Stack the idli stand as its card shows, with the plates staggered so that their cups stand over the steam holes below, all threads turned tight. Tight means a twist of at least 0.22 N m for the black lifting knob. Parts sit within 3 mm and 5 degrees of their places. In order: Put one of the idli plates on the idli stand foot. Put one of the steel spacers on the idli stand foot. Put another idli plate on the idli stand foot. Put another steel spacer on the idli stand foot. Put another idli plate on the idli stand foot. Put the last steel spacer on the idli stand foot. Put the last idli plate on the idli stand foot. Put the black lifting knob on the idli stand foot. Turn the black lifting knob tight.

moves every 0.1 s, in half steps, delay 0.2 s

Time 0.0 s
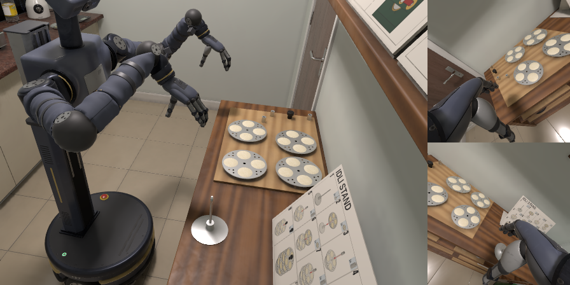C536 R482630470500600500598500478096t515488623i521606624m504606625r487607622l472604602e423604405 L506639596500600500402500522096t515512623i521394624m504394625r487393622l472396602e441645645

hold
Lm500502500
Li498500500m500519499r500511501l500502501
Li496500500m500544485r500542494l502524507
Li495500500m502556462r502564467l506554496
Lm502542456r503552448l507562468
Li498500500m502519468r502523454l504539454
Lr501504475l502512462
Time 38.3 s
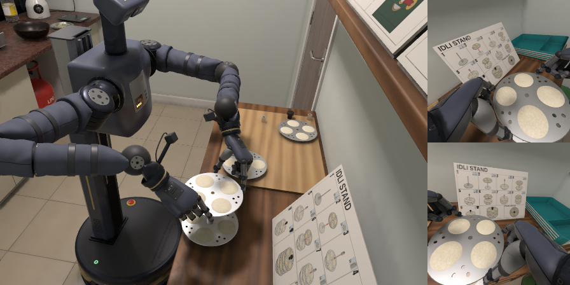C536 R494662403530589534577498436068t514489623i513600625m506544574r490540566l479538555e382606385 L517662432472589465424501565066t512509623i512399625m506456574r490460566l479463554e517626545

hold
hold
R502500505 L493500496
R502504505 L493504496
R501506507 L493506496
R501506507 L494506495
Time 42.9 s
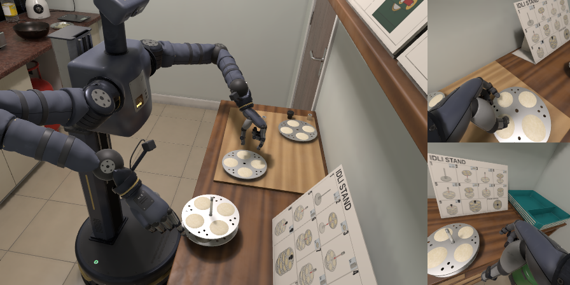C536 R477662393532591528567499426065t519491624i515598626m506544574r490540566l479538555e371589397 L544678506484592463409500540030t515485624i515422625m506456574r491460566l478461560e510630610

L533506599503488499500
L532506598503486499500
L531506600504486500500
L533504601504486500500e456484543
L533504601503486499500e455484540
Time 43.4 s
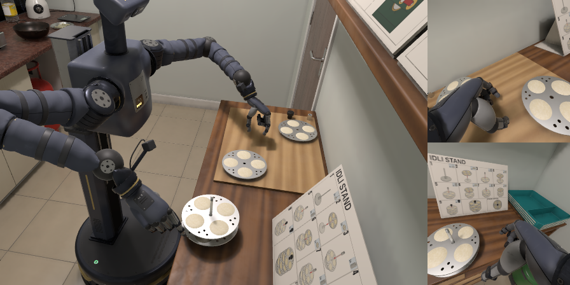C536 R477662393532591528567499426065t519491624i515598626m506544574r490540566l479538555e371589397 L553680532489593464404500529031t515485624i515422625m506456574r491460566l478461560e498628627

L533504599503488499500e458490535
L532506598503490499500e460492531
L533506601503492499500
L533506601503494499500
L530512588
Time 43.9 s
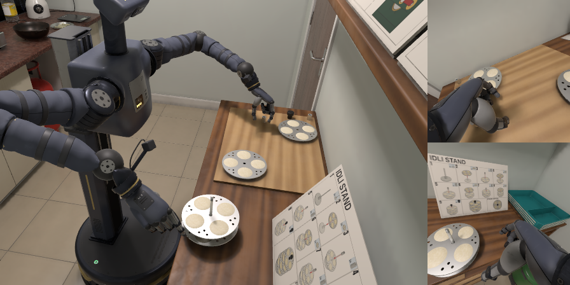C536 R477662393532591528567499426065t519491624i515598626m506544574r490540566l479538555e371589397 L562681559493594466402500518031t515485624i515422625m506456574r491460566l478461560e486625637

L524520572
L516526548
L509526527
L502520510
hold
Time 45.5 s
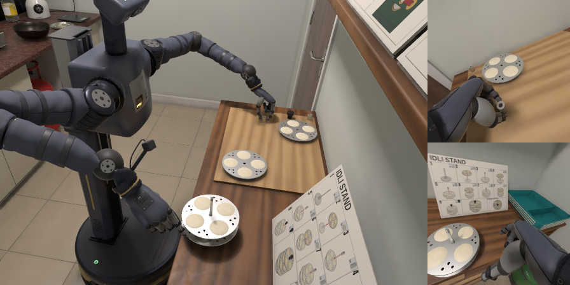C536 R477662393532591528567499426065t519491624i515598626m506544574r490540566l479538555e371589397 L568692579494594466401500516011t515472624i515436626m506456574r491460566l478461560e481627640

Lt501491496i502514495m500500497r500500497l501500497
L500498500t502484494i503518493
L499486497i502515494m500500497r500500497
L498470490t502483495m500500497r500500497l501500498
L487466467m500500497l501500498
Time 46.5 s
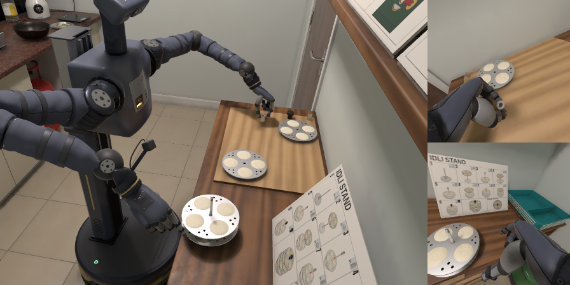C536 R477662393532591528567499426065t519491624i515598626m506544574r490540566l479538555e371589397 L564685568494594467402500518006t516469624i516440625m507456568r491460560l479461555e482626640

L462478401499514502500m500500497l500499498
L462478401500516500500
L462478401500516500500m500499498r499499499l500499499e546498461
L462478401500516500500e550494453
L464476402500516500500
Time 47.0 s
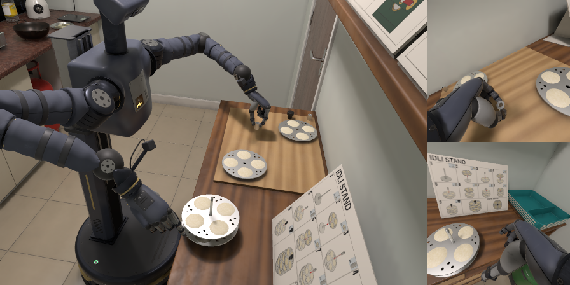C536 R477662393532591528567499426065t519491624i515598626m506544574r490540566l479538555e371589397 L553679541490594468405500530006t516469624i516440625m507456564r491459557l479459552e492627632

L464478402500516500500r500498499
L463478404498516499500
L462478401498516499500
L462478401499516502500e546494429
L462478401500516500500e544486424
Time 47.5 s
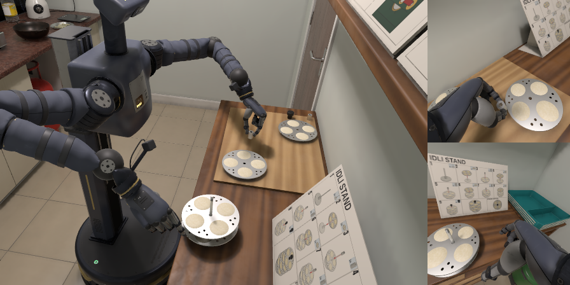C536 R477662393532591528567499426065t519491624i515598626m506544574r490540566l479538555e371589397 L543673515485594469410500544006t516469624i516440625m507455563r490457556l478458551e505626618

L464476402500516500500
L461478403500516500500
L463476404498514499500
L461478403498514499500
L462478401500516500500e520486410
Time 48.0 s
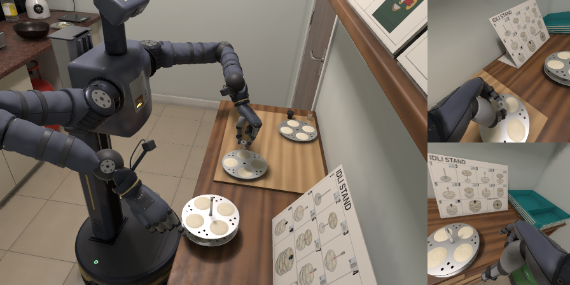C536 R477662393532591528567499426065t519491624i515598626m506544574r490540566l479538555e371589397 L533668489480594472417500556006t516469624i516440625m507455563r490457556l478458551e516624597

L462478401500516500500e515484407
L462478401500516500500e510484404
L461478403498516499500e502488405
L463476404498514499500
L463476404498512499500
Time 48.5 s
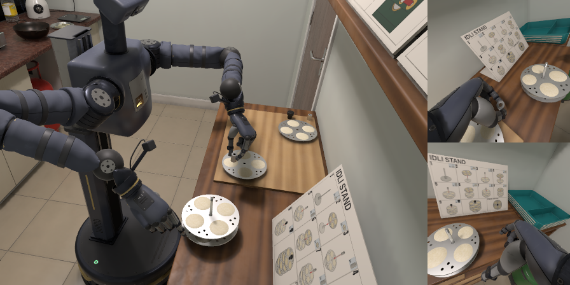C536 R477662393532591528567499426065t519491624i515598626m506544574r490540566l479538555e371589397 L523662463477594475426499568006t516469624i516440625m507455563r490457556l478458551e521621572

L462478401500510500500
L462478401500508500500
L463482404e470484403
L464488411e466484412
L470496425498500499500
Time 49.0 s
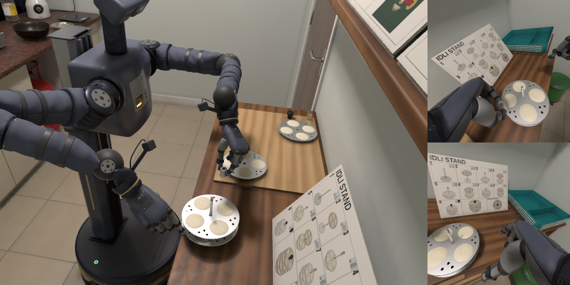C536 R477662393532591528567499426065t519491624i515598626m506544574r490540566l479538555e371589397 L514657439474594478434499575006t516469624i516440625m507455563r490457556l478458551e517618546

L477506444
L487512467
L495516487
L501510498
hold
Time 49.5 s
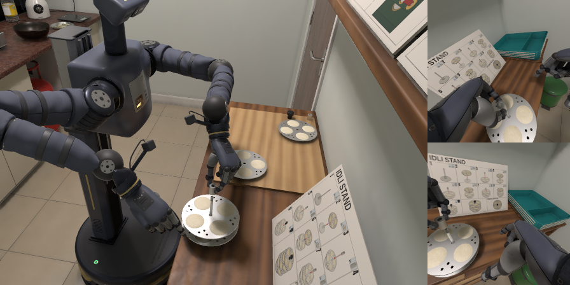C536 R477662393532591528567499426065t519491624i515598626m506544574r490540566l479538555e371589397 L505656418474594478435499576006t516469624i516440625m507455563r490457556l478458551e510617528

L500500500
hold
hold
L499504502
L498508504
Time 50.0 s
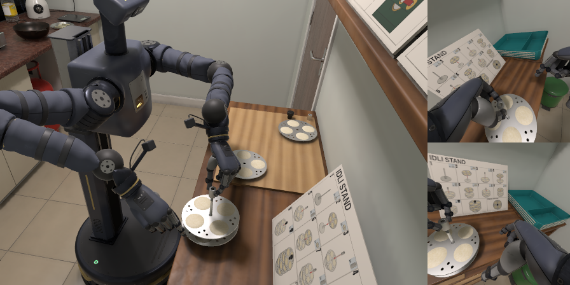C536 R477662393532591528567499426065t519491624i515598626m506544574r490540566l479538555e371589397 L505658418474594478435500576006t516469624i516440625m507455563r490457556l478458551e509618528

L499510502
L500512500
L500522500
L499534502
L499548502
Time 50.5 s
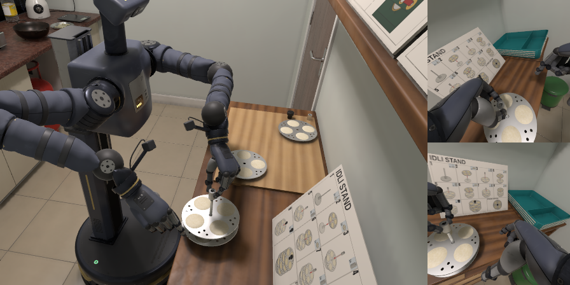C536 R477662393532591528567499426065t519491624i515598626m506544574r490540566l479538555e371589397 L505660418474594478435500576006t516469624i516440625m507455563r490457556l478458551e510620528

L500558500e499524502
L500560500
L499554502
L499540502
L500524500
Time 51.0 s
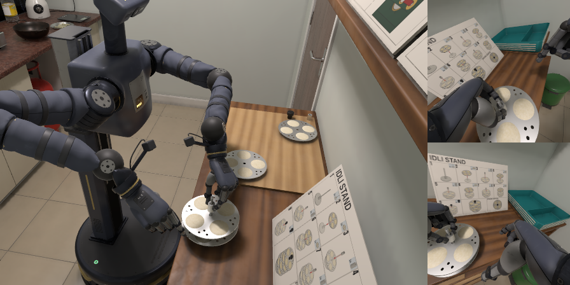C536 R477662393532591528567499426065t519491624i515598626m506544574r490540566l479538555e371589397 L505674418474594478435500576006t515469624i516440625m507455563r490457556l478458551e509626528

L500510500
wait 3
Lt500492498i501508498
Lt500499500i500500501
Lt500502500i500499500
Lt500503500i500498500
L500502500t500504500i500497499
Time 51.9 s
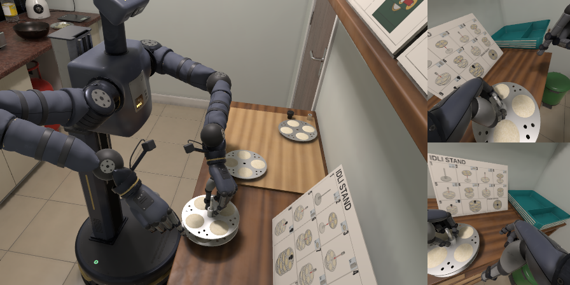C536 R477662393532591528567499426065t519491624i515598626m506544574r490540566l479538555e371589397 L505678418474594478435500576007t515469624i515439626m507455563r490457556l478458551e509629528

Lt500508500i500491499m500500502r500501502l500501502
Lt500516500i500483500m500503504r500503503l500501504
Lt500522500i500477500m500501506r500502506l500501503
Lt500526500i500474500m499500506r500501504l501502503
Lt500520500i500479500m499500506l501502503
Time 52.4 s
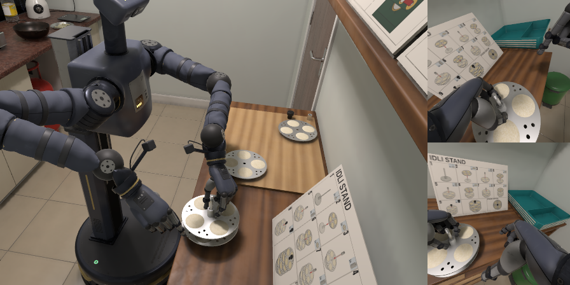C536 R477662393532591528567499426065t519491624i515598626m506544574r490540566l479538555e371589397 L505679418474594478435500576021t515478624i515429625m507456565r490458558l478459553e509630528

Li500488500m500500505r500500502l501501503
Lm500500504r500500502
Lr500500502l500500502
Lr500500502
Lr500500502
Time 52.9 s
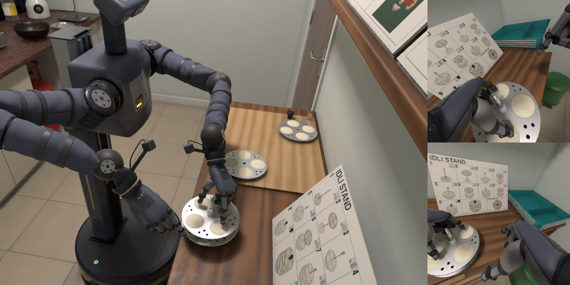C536 R477662393532591528567499426065t519491624i515598626m506544574r490540566l479538555e371589397 L505679418474594478435500576062t515506624i515401625m506457574r490460563l479461558e509630528

Lr500500502l500500501
L500490500
L500476500
L503460504
L505448512
R505496507 L517456529
R514490516 L534482553503498499500e526480551
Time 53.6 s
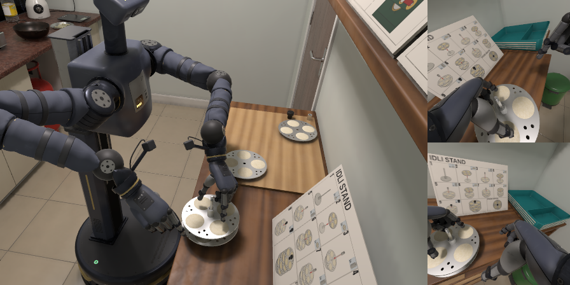C536 R477662393532591528567499426065t519491624i515598626m506544574r490540566l479538555e371589397 L505674418474594478435500576062t515506624i515401625m506456574r490460566l478461560e509627529

R531482533 L549502573503496499500
R546474552500498500500 L554508585505494498500
R557470564500494500500 L556508590509492496500
R566472570500490500500 L556508590512490495500
R570476575500488500500 L556510590514488494500e517480569
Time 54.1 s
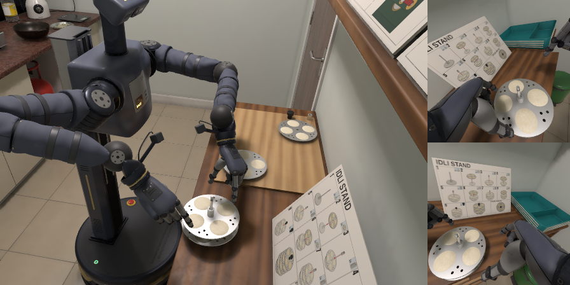C536 R483659399532591528567499426065t519491624i515598626m506544574r490540566l479538555e374593393 L515670433476595479433499574062t515506624i515401625m506456574r490460566l478461560e516624542

R571480578500486500500 L557510588515486492500
R573486578501486498500 L557508588515486492500
R573492578503486499500e641644476 L557508588514486494500
R574496579500486500500e651628501 L556508590514488494500
R575498582500486500500 L556510590515488492500
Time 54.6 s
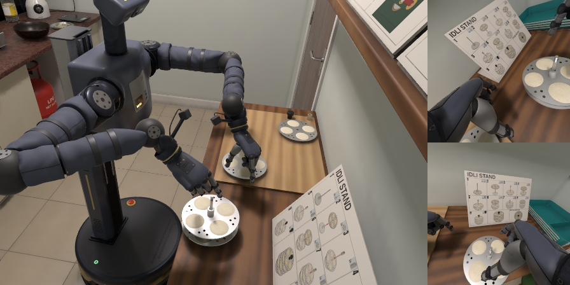C536 R501653419529590531575499434065t519491624i515598626m506544574r490540566l479538555e399618379 L530672457484598488424496565062t515506624i515401625m506456574r490460566l478461560e520620561

R573504583501486498500 L556508590513486491500
R572508580501486498500 L554508589513486493500
R572510580500486500500 L555508587514486494500e495484551
R573516578500486500500 L557510588515486492500
R571522578501486498500 L557508588515486492500
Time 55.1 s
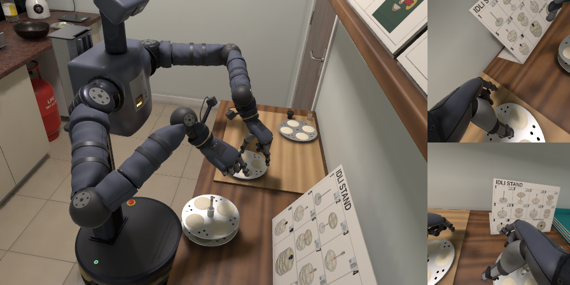C536 R521653440525590536583500444064t519491624i515598626m506544574r490540566l479538555e436643384 L545674481492600498416494555062t515506624i515401625m506456574r490460566l478461560e521618577

R569526577501486498500 L555508587513488493500
R567530576501486498500 L555508587513488493500
R568534574501486498500 L556510590515486492500e490492538
R568536574501486498500 L557510588515486492500e490488533
R568536574501486498500 L558508587513486491500
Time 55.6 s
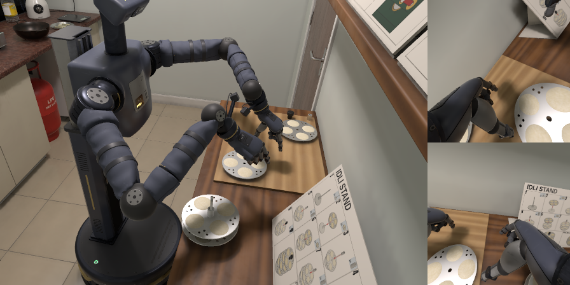C536 R540659461519590539590500456064t519491624i515598626m506544574r490540566l479538555e459651398 L561677505498600510410494543062t515506624i515401625m506456574r490460566l478461560e518616589

R569536572501486498500 L557508588513486491500
R569536572502486496500 L556510590514486494500
R569536572504488497500 L557510588514486494500
R569538572503488499500 L557510588513486491500e492500521
R569536572501488498500 L555510587513488491500e494500517
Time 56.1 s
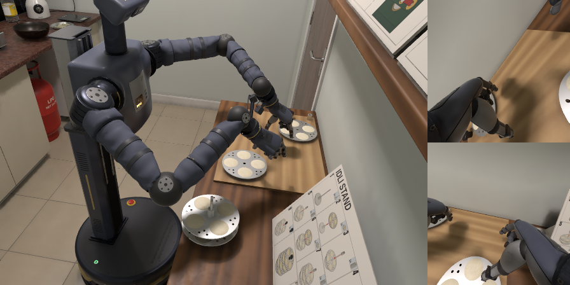C536 R558668481514590542595500468064t519491624i515598626m506544574r490540566l479538555e474654414 L576679530503597523405496531062t515506624i515401625m506456574r490460566l478461560e516616598

R568536574501490498500 L557508588513488493500e495504515
R568536574501494498500e540478576 L557508588510490494500e495506515
R567538571 L556510590510492494500e492504516
R561540562 L556510590507494495500
R548540551 L557508588
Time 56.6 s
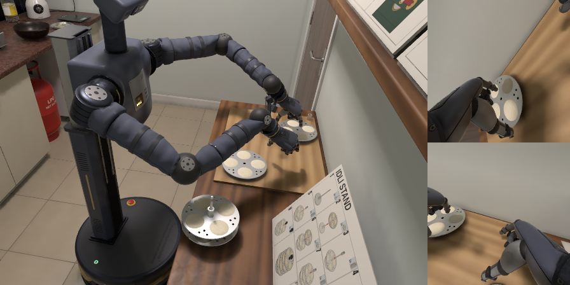C536 R576678501510589544598500478064t519491624i515598626m506544574r490540566l479538555e486651435 L591682554506594534402499519062t515506624i515401625m506456574r490460566l478461560e514616603

R531538531e512490548 L550514583
R518534513e506490523 L542520568
R509524500 L529526546
L516526521
L507520508
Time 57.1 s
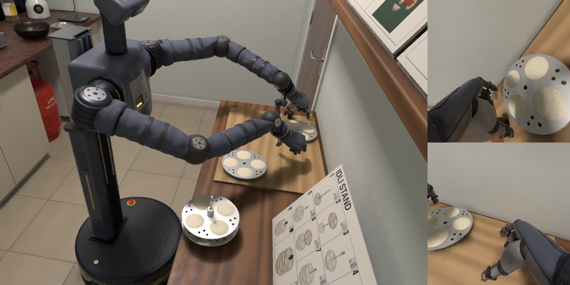C536 R587688513510589544598499478064t519491624i515598626m506544574r490540566l479538555e491648451 L605686576506593537401500517062t515506624i515401625m506456574r490460566l478461560e513620606

L501508503
L499502502
hold
R500500500
Ll501501495
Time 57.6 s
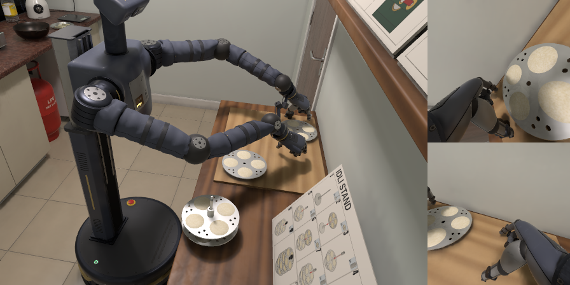C536 R587690513511589544598499478064t519491624i515598626m506544574r490540566l479538555e491648452 L608690580507593537401501517062t515506624i515401625m506456574r490460566l478461560e513623605

hold
hold
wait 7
L498510499
L497522496
L492522489
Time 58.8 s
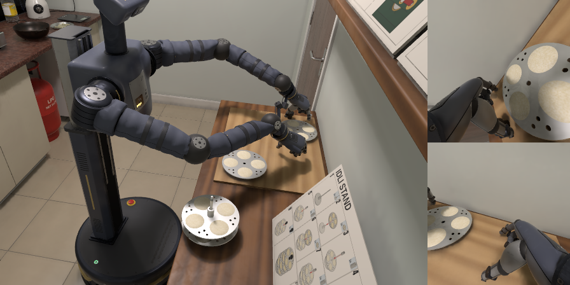C536 R587690513511589544597499478064t519491624i515598626m506544574r490540566l479538555e491648452 L608690580507593537401501517062t515506624i515401625m506456574r490460566l479462555e513623605

L488512479
L486504471
L483502462e504494491
L479500456e505488489
L478500454
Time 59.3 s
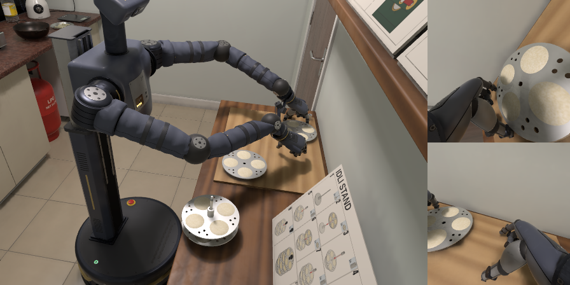C536 R587690513511589544597499478064t519491624i515598626m506544574r490540566l479538555e491648452 L605694576507593537401501517062t515506624i515400625m506456574r490460566l479462555e513624604

L477500453
L477500453
L477500453
L478500454
L482500460
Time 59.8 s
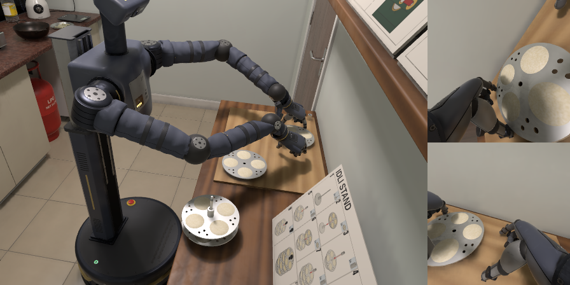C536 R587690513511589544598499478064t519491624i515598626m506544574r490540566l479538555e491648452 L600694564507593537401501517063t515506624i515400625m506456574r490460566l479462555e515623601

L486500471
L493496496497500501500
L499492520495500502500
L503490526485500504500
L505488518473502505500
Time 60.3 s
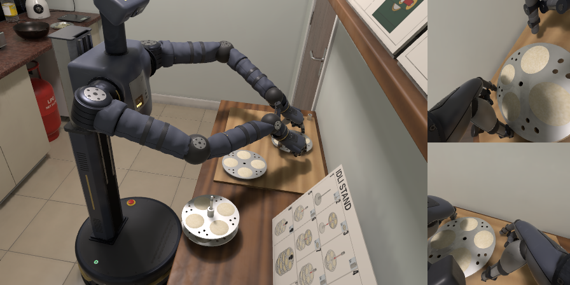C536 R587690513511589544597499478064t519491624i515598626m506544574r490540566l479538555e491648452 L596694556507593536401501517062t515506624i515400625m506456574r490460566l479462555e515623599

L504486511466502505500e484494537
L503486508463502506500
L504488506466502505500
L502492505468502506500
L502496505471502505500
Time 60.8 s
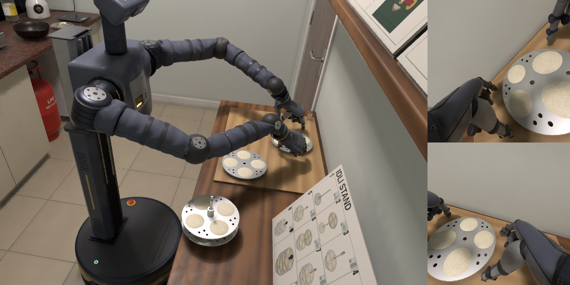C536 R587690513511589544597499478064t519491624i515598626m506544574r490540566l479538555e491648452 L596691559503599513402501518062t515506624i515401625m506456574r490460566l479462555e511622608

L504498506473502505500
L502500505471502505500
L502500505465502507500
L504502506462502508500
L505502507463502506500
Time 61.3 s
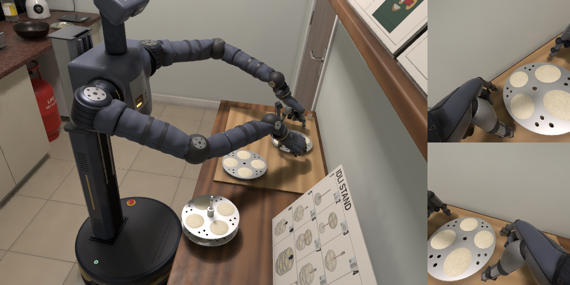C536 R587690513511589544597499478064t519491624i515598626m506544574r490540566l479538555e491648452 L597690560498599486402501520062t515506624i515401625m506456574r490460566l479462555e508626614

L504502506468502506500
L502500505475502505500
L499500502486500502500
hold
hold
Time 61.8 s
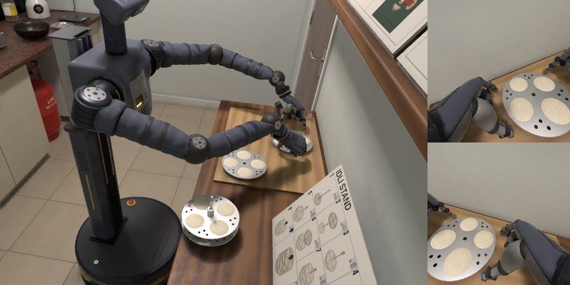C536 R587690513511589544597499478064t519491624i515598626m506544574r490540566l479538555e491648452 L598690560491590458402501521062t515506624i515401625m506456574r490460566l479462555e505634616

hold
R503512499499496497500e501496498 L501512494
R506524501500494496500e502494501 L503524490
R508528506500496496500e503494508 L500528487
R505522513e504496515 L497522483
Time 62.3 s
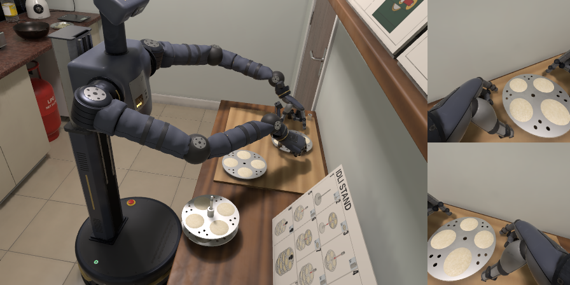C536 R588690513511589544598499479064t519491624i515598626m506544574r490540566l479538555e491648452 L598690560492589456402501521062t515506624i515401625m506456574r490460566l479462555e505635616

R503512517500498500500e504494520 L495512479
R502504519e505490521 L495502482
R505500518e505488521 L495500482
R504500515e505490518 L497500483
R503498513
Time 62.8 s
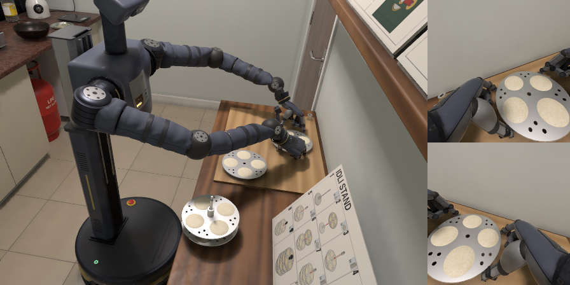C536 R589695517511589544598497481065t519491624i515598626m506544574r490540566l479538555e492646456 L597695556491589456402501521063t515506624i515401625m506456574r490460566l479462555e506636614

R499496511 L496498489t504499501
R500486509t504502501e504486500 L496488491
R498468508t505502501e509472491 L496472489
R496446504e510460480 L495448488
R491432500t507502501 L490432484t505500500
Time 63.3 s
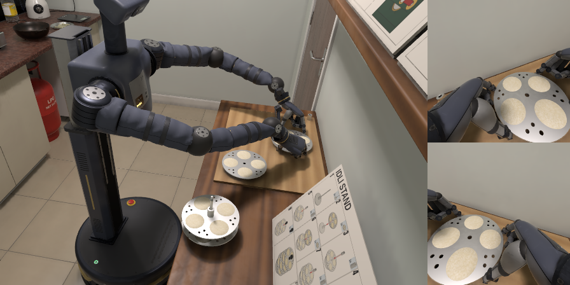C536 R590695518511589544598497481067t515489623i513599625m506544574r490540566l479538555e493644457 L597694554492589456402501520065t512508624i513399625m506456574r490460566l479462555e506635614

R480428486 L482426469
R470432471 L471434454e496460512
R457446452500502500500 L460448436497504501500e499466506
R445460439500504500500 L451460422499506502500e503474499
R436472430502508501500 L444470414500510500500e504478496
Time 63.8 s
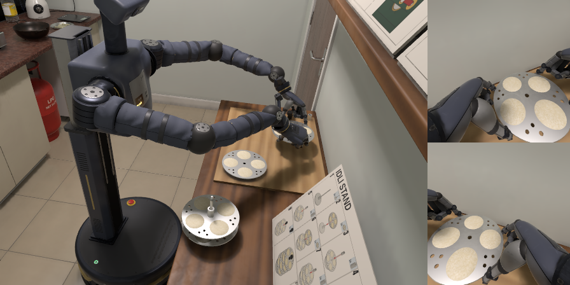C536 R587679514511589544598497481068t516489623i513599625m506544574r490540566l479538555e494634446 L594679550492589456402501520066t511508623i513399625m506456574r490460566l479462555e505627617

R431474428502510501500 L442474409500512500500
R430474425502510501500 L442476406499512502500
R430474425500510500500 L442474406497512501500
R428476424500510500500 L440476405498512499500
R428476424500510500500 L440476405498512499500
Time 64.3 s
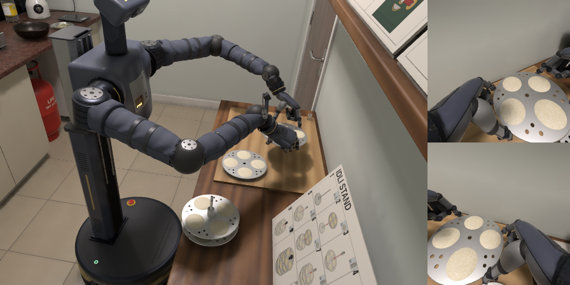C536 R571672494515589543596497473068t516488623i513599625m506544574r490540566l479538555e485632420 L581672530488589457404501528066t511509623i513399625m506456574r490460566l479462555e507622616

R430476425502510501500 L440474405499514502500e523484462
R430476425502510501500e433498433 L442474406499514502500e522480455
R430476425500510500500 L440474405500512500500e524482452
R430478425500510500500 L438478404500512500500e523488449
R430472425501510498500 L440474405497512501500e522488446
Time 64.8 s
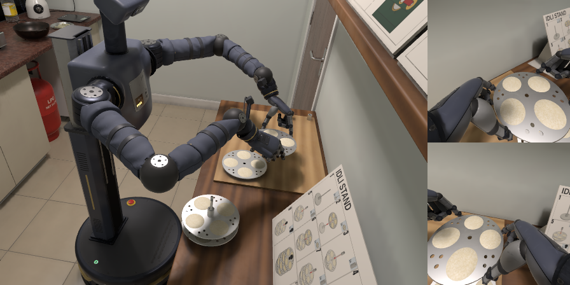C536 R552666473519589541593497464068t516488623i513599625m506544574r490540566l479538555e468630399 L566666507484589458407501538066t511509623i513399625m506456574r490460566l479462555e512619607

R430474425500512500500 L440476405497514501500e522484437
R430476425500512500500 L438476404498514499500
R430478425502510501500 L438476404500512500500
R431478423502510501500 L438478404499512502500
R431482423500510500500 L438480404497512501500
